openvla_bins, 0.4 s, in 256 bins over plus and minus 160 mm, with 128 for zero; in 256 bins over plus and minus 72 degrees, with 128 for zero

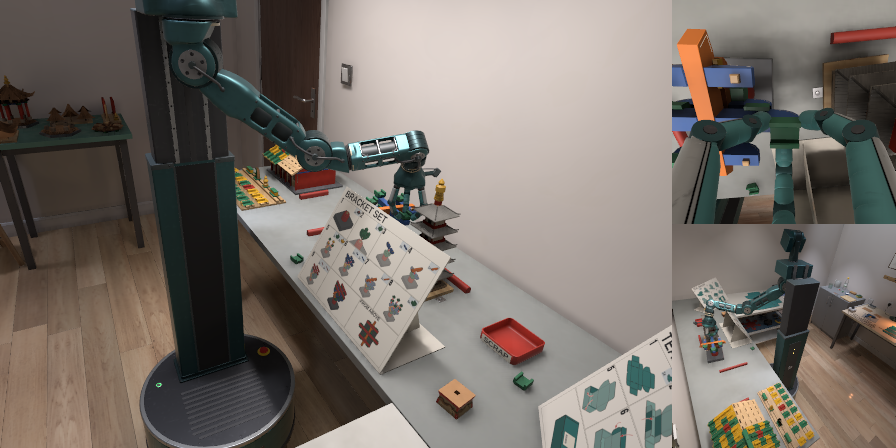R 210 -32 1320, -3 89 46, -14 46 -88, 31, tips 0 -23 153, 23 13 152, -20 11 152. Base. Camera 729, 5 -89 -45

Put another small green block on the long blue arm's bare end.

128 128 128 128 128 128 63 128 123 129 133 132 129 124 130 129 128 128 128
